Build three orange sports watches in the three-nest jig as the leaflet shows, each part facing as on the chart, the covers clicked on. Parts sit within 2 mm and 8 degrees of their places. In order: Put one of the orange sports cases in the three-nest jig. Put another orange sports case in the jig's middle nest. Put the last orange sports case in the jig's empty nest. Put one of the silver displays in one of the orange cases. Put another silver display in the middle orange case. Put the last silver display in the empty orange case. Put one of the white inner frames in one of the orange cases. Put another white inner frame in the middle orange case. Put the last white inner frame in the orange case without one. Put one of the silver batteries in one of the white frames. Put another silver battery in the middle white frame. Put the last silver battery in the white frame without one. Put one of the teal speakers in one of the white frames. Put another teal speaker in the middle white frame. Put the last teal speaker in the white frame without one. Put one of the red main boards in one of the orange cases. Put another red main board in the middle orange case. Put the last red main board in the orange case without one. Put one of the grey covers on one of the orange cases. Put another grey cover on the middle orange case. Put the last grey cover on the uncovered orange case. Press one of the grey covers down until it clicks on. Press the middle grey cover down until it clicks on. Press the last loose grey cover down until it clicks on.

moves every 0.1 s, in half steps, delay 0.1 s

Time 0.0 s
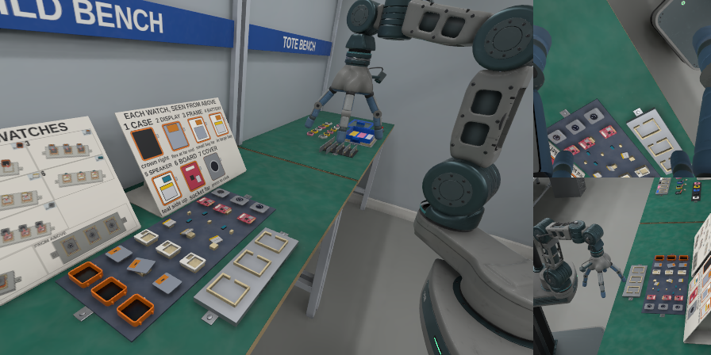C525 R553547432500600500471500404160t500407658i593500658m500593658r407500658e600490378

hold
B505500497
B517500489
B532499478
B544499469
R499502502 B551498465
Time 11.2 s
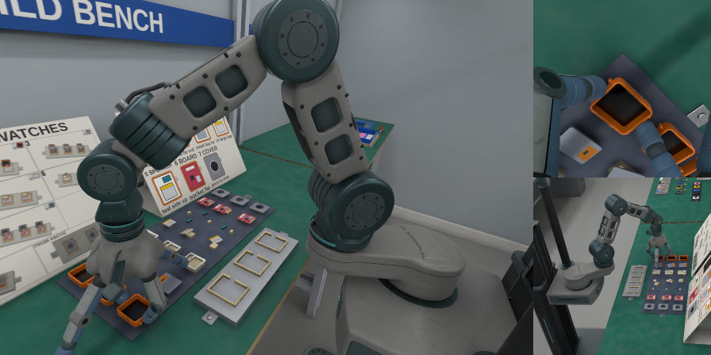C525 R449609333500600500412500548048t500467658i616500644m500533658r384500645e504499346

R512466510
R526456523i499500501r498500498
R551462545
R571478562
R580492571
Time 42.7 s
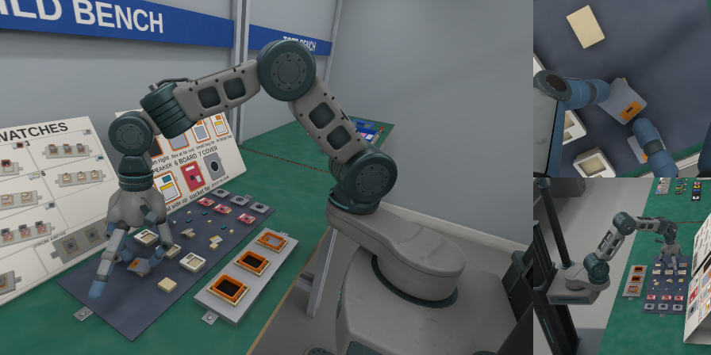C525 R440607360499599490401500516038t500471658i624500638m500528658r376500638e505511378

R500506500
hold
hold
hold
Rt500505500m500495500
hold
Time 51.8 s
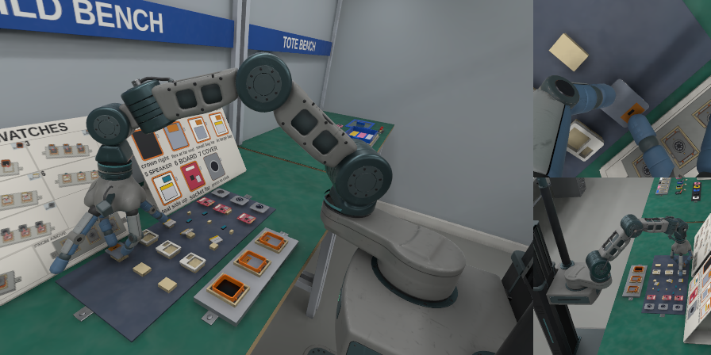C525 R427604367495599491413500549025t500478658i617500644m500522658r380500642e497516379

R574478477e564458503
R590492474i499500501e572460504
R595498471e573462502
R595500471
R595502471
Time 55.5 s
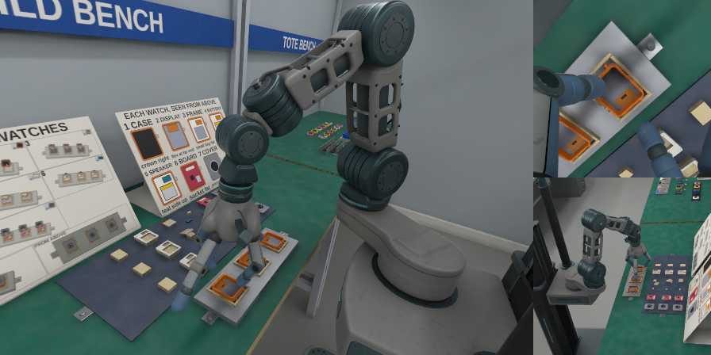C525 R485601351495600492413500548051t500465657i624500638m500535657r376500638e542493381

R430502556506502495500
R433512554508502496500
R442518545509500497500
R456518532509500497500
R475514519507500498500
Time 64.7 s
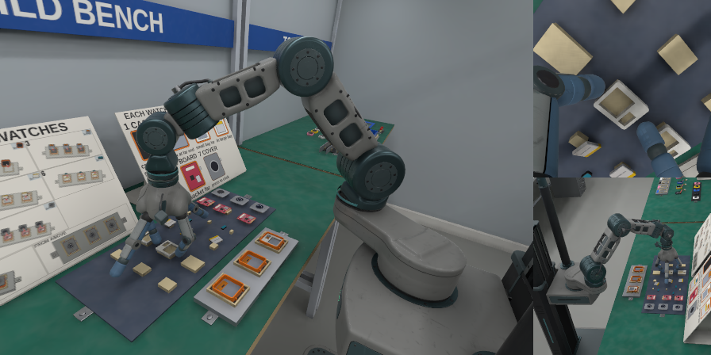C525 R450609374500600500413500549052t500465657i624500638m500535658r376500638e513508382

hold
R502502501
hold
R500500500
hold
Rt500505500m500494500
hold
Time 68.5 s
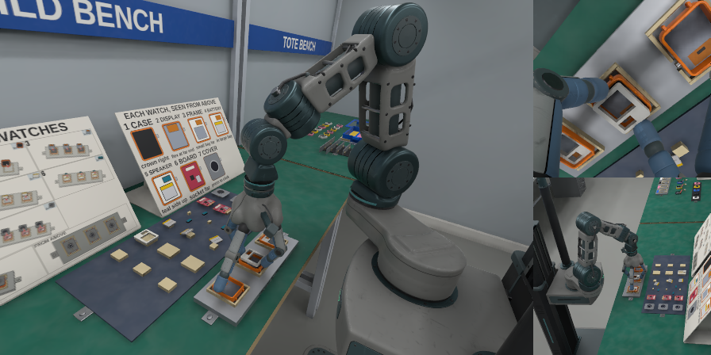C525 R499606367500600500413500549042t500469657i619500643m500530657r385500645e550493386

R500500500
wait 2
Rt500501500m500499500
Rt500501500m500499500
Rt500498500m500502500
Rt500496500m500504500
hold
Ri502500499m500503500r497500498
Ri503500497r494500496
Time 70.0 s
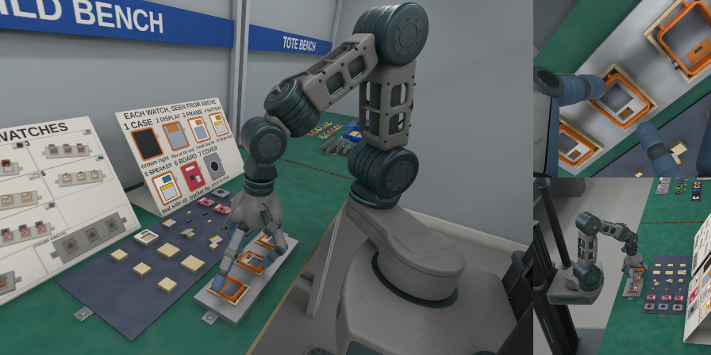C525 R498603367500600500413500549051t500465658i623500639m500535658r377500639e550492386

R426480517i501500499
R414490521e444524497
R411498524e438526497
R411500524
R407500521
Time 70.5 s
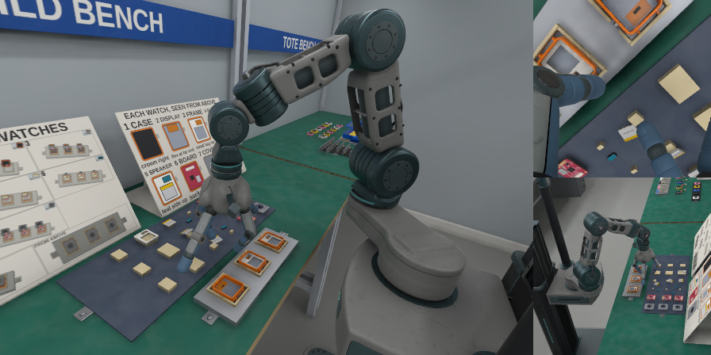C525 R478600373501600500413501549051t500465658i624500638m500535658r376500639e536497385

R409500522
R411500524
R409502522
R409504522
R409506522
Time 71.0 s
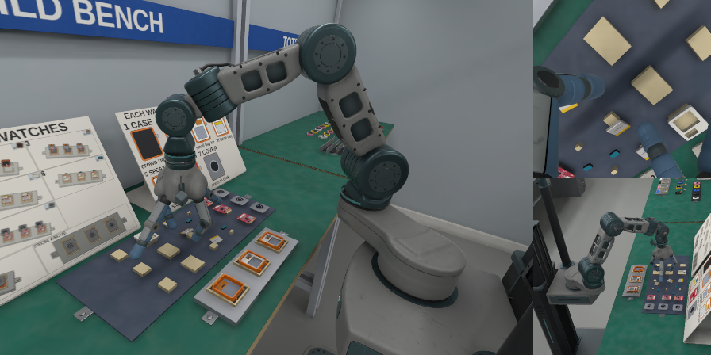C525 R456600378501600500413501549051t500465658i624500638m500535658r376500639e520504385

R416512522
R429518518
R450518514
R468514507
R484508503
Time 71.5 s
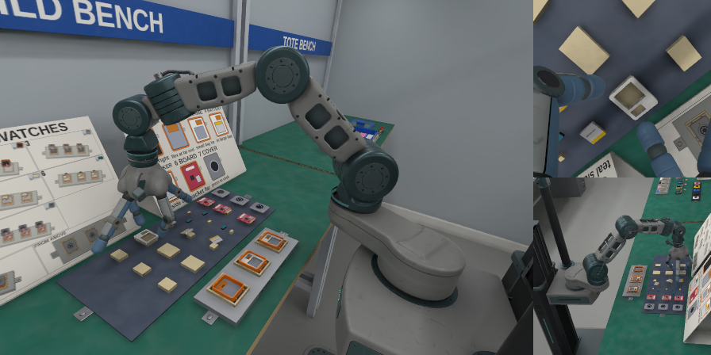C525 R436604384501600500413501549051t500465658i624500638m500535658r376500639e502514384

hold
hold
hold
R499508497
R497518495
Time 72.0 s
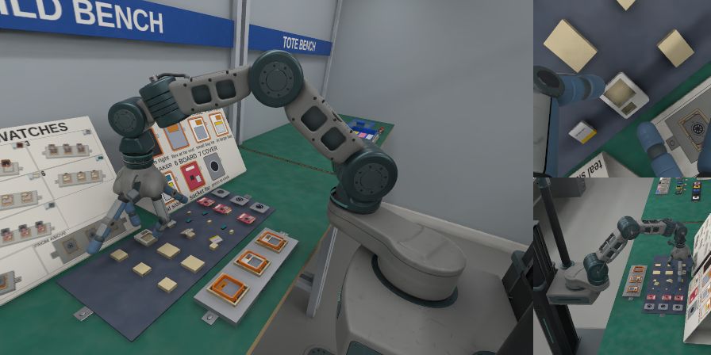C525 R434604384500600500413500549051t500465658i624500638m500535658r376500639e502515384

R499522496
R501522498
R500516500
R500510500
R500504500
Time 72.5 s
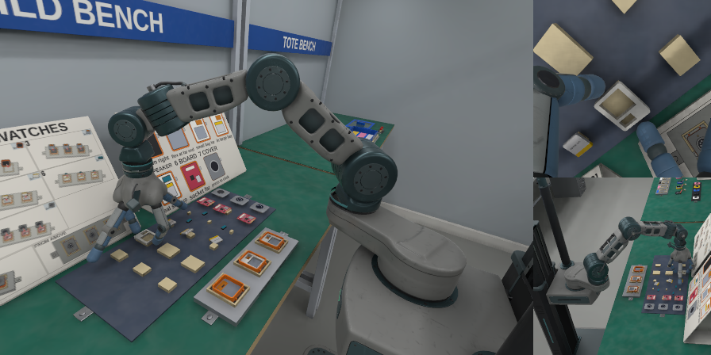C525 R434609383500600500413500549051t500465658i624500638m500535658r376500639e500517384

hold
hold
Rt500505500m500495500
hold
Rt500505500m500495500
Rt500505500m500495500
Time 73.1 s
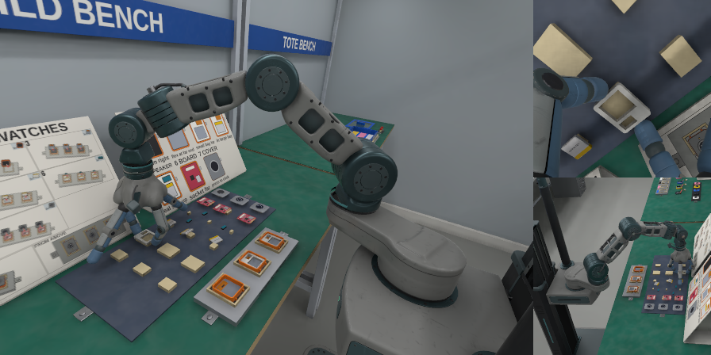C525 R434610383500600500413500549043t500469658i624500638m500531658r376500639e500517384

Rt500502499i499500501m500496499
Ri497500503r502500502
R500496500r503500502
R500488500i497500502r503500503
R506472495i498500502r503500503
R518456489i497500502r505500504e527480500
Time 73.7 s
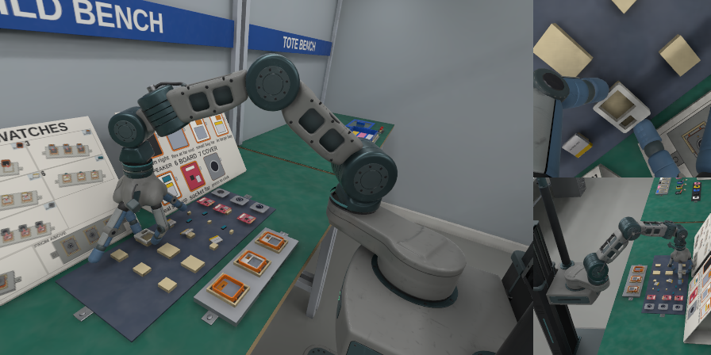C525 R434609383500600500413500549042t500469657i621500641m500530658r379500641e501516384

R539454477i496500503r502500501
R563468461
R579484449i498500502r501500501
R582494446
R584498447
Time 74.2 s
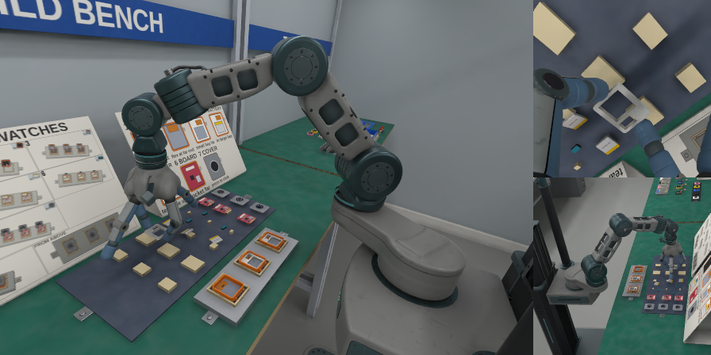C525 R446600375499600501413499549042t500469657i617500644m500530658r382500643e513507382

R584500447i501500499
R584500447i503500498
R584500447
R584502447i500500499r499500499
R584504447i501500499
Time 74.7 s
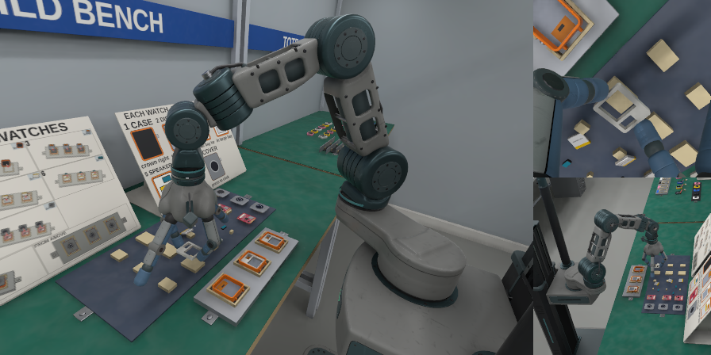C525 R468600361499600501413499549042t500469657i619500643m500530658r384500645e528499379

R576508451i499500501
R564510457i498500502r501500501
R547510469e526498498
R529508482i501500499
R515504492r498500498
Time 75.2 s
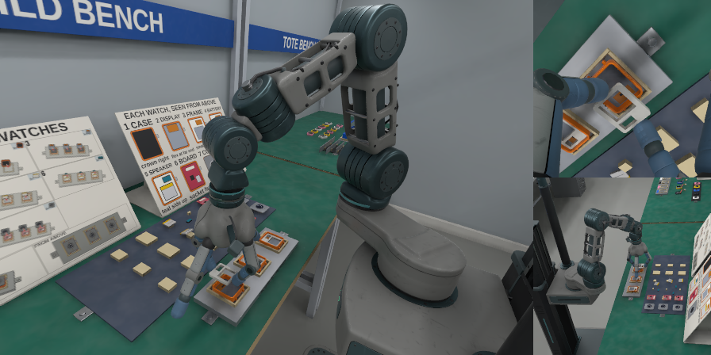C525 R486602349499600501413499549042t500469657i617500644m500530658r383500645e538495377

R503502497
hold
Rr502500501
R500500500
hold
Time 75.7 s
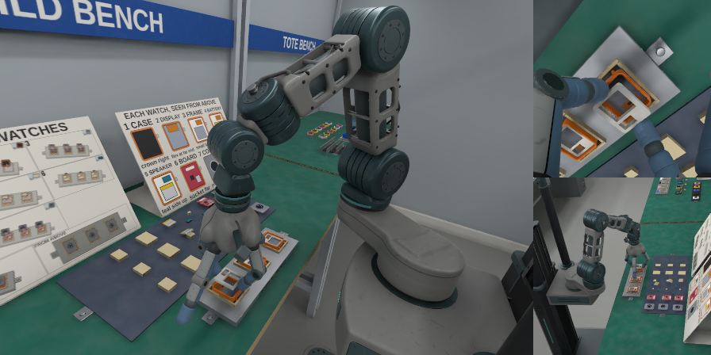C525 R488603348500600500413500549042t500469657i619500643m500530658r384500644e539496377

R499508497
R499516497
R498516499
R500510500
R500506500
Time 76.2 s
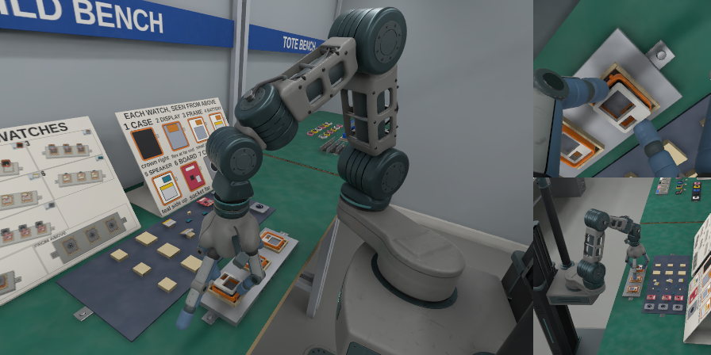C525 R488606348500600500413500549042t500469657i619500643m500530658r384500645e537496376

hold
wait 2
Rt500501500m500498499
Rt500499500m500499500
Rt500498500m500502500
Rt500496500m500504500
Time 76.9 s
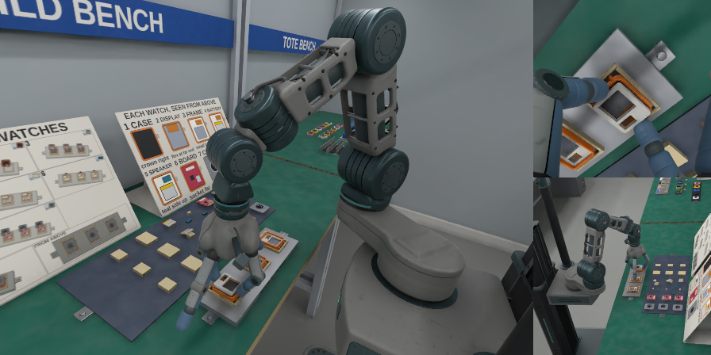C525 R488606348500600500413500549043t500469658i619500643m500531658r384500645e537496376

hold
Rt500499500i501500499m500503500r498500499
Ri503500497r495500496
Ri504500496r494500495
R500494500r495500496
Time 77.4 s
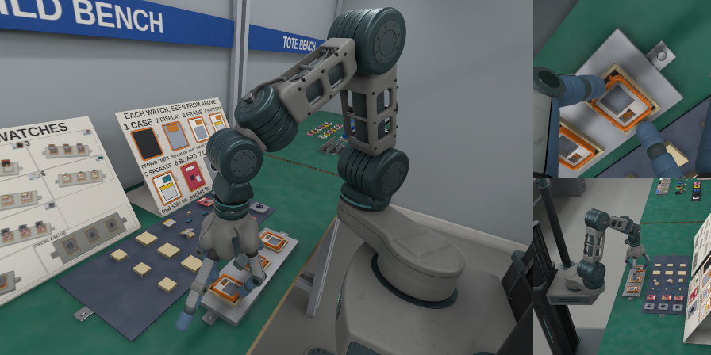C525 R488606348500600500413500549050t500466657i620500641m500535658r381500643e537496376

R500484500i503500498r496500497
R499478502
R498476506r499500499
R496480511500502500500i501500499
R495486517
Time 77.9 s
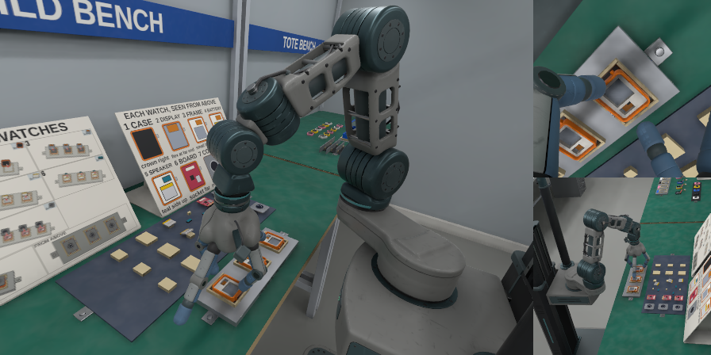C525 R488602348500600500413500549050t500466657i623500639m500535658r376500638e539495377

R497492518
hold
Rm500499500
hold
hold
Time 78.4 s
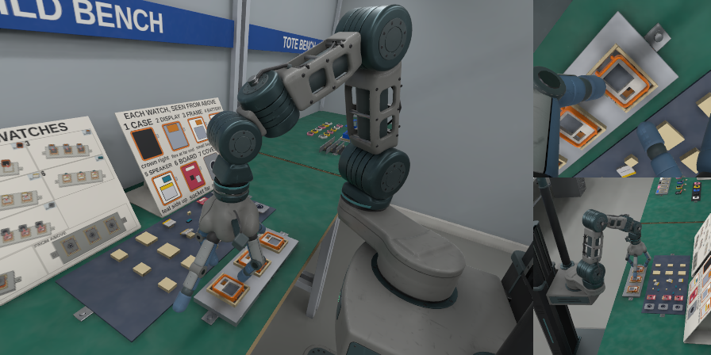C525 R487600351500600500413500549050t500466657i624500638m500535658r376500638e541495379

R496500513500502500500t500512500m500488500
R493500529500506500500m500487500
R486500552500512500500t500512500m500487500
R482500570500514500500t500503499m500494498
R478500583500516500500t500503500m500496500
R479500588500516500500t500504499i499500500m500494498
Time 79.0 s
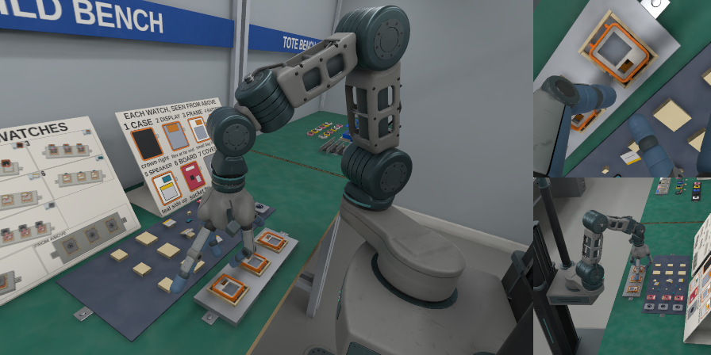C525 R484600361500600500417500556023t500479657i624500638m500521658r376500638e541495382

R479504588500514500500t500502500i500500499m500499500
R478508585502514501500i500500499
R481516576502516501500
R484518564500516500500i501500500
R489516543500512500500
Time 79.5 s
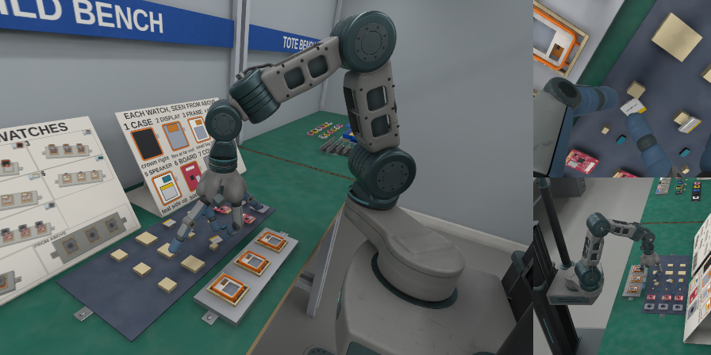C525 R479602383500600500425500567018t500481657i623500638m500518657r376500638e539497389

R493510523501508503500
hold
hold
R500500500
hold
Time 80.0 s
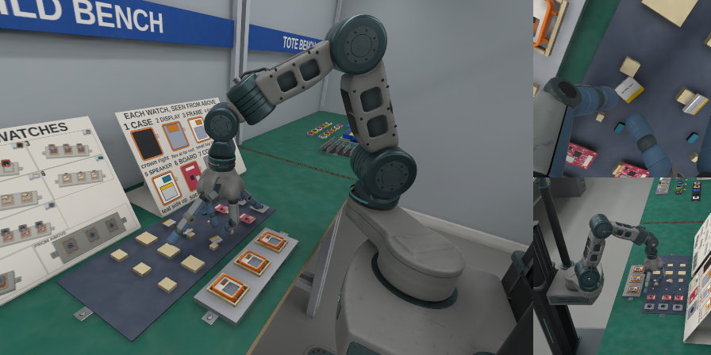C525 R477604389500600500430500571019t500481657i624500638m500519657r376500638e537498391

hold
R495506496
R492510491
R490514491
R492516491500502500500
R495516494
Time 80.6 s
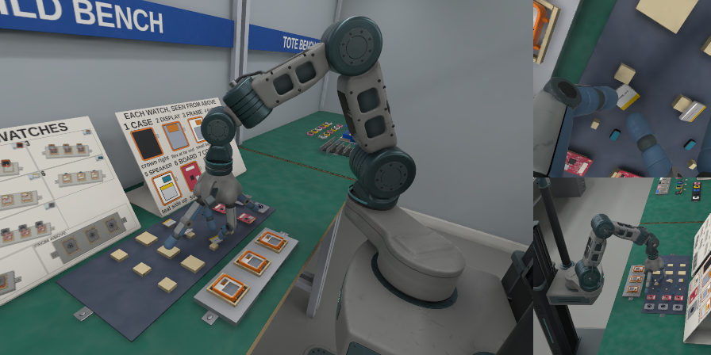C525 R476607388500600500430499571019t500481657i624500638m500519657r376500638e535499390

R499514497
R500510500
R499508502
hold
hold
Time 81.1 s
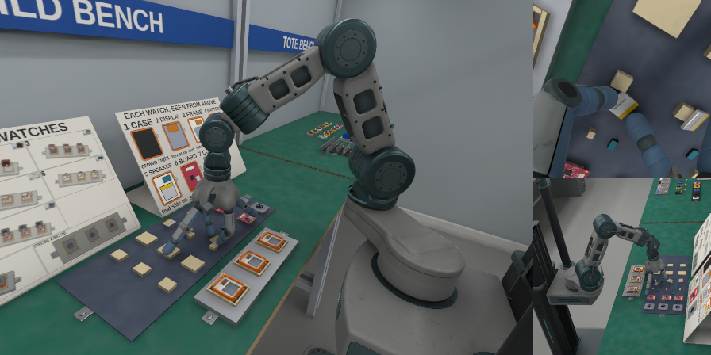C525 R475610387500600500430500572019t500481657i624500638m500519657r376500638e532500390

hold
Rt500504500m500496500
hold
Rt500504500m500496500
Rt500504500m500496500
Rt500504500m500496500
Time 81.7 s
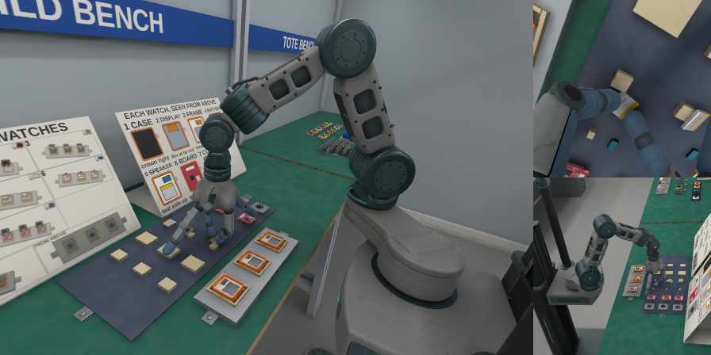C525 R475610388500600500430500572009t500486657i624500638m500514657r376500638e532500390

Rt500505500m500496500
Rt500505500m500496500
Rt500501499m500499499
R500502500t500502498i498500502m500496497r502500501
Ri496500503r503500503
R500496500i496500504m500496498r505500504
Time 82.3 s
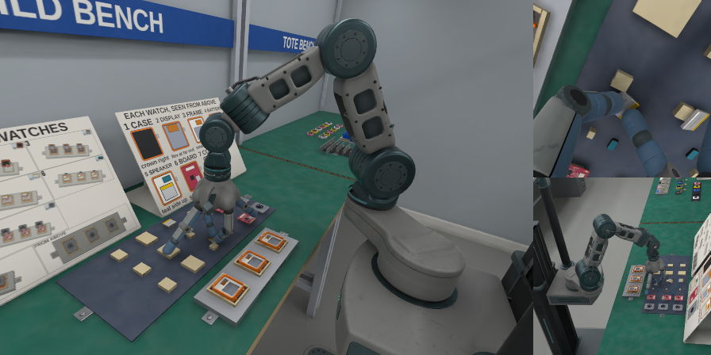C525 R475610388500600500430500572005t500489657i624500638m500513658r377500639e532500390

R500488500i495500504r507500505
R508474500500498500500i494500505r505500504
R523458501500494500500i496500503r504500503
R542456500500490500500i496500503
R563468501500488500500
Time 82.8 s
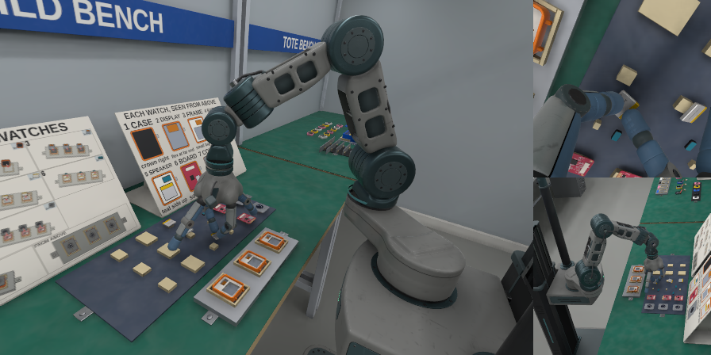C525 R478603388499600500428499570005t500489657i616500645m500513657r384500645e540496390

R575484502501486498500
R579494502499484497500
R579500502499486497500
R581502502500486500500
R577506503500486500500
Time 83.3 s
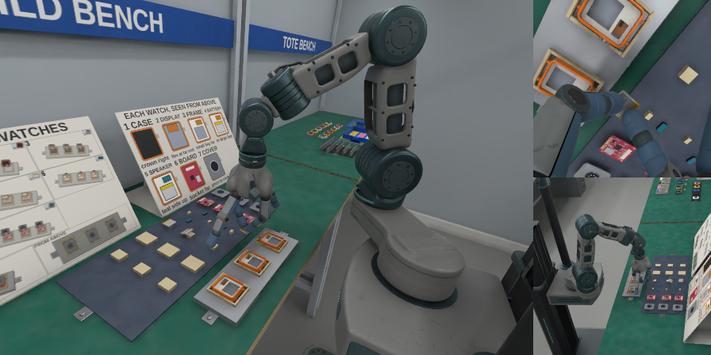C525 R496600388500600500421500561005t500489657i614500646m500513657r385500646e555493392

R570508503501486498500
R554510502499488497500
R535506501499490497500
R517504499
R506502500501498498500
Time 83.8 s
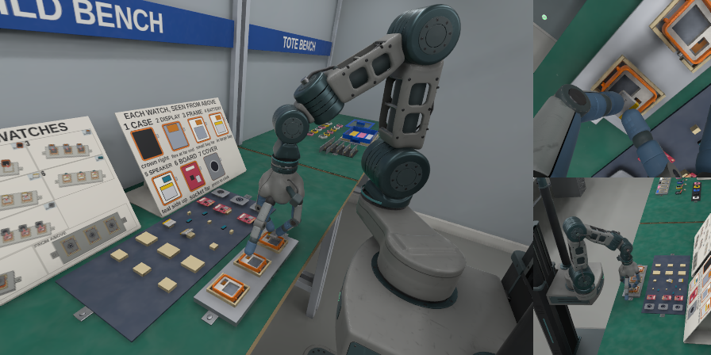C525 R513602388500600500414500551005t500489657i614500646m500513657r385500646e569491393

hold
hold
hold
R495502494
R493506489500498500500
R493508487
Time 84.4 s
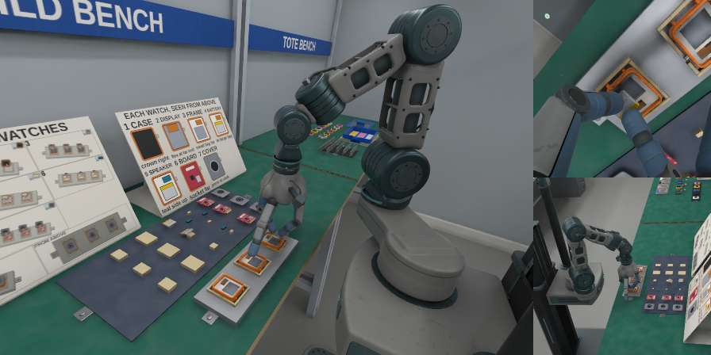C525 R513602388500600500414500550005t500489657i614500646m500513657r385500646e568491393

R495510488
R498510493
R499510497
R500508500
R500506500
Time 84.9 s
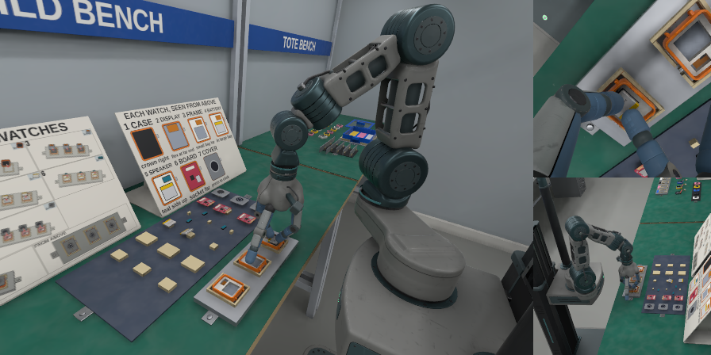C525 R512605386500600500413500549005t500489657i614500646m500513657r385500646e565491392

R500504500
hold
hold
Rr501500501
R500498500t500500499i502500499m500498499r498500499
R500496500t500496500i506500495m500502499r494500495
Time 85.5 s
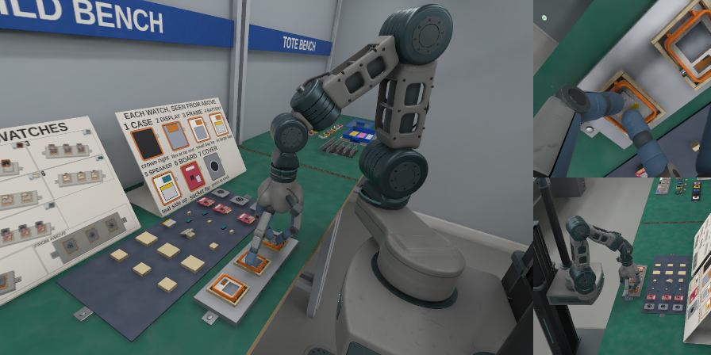C525 R512606386500600500413500549005t500489657i614500646m500513657r386500646e564491392

R498492499t500494501i509500493m500504500r491500493
R496484501m500505501
R486476504t500497500
R462476509i502500498m500502500
R435482513500498500500
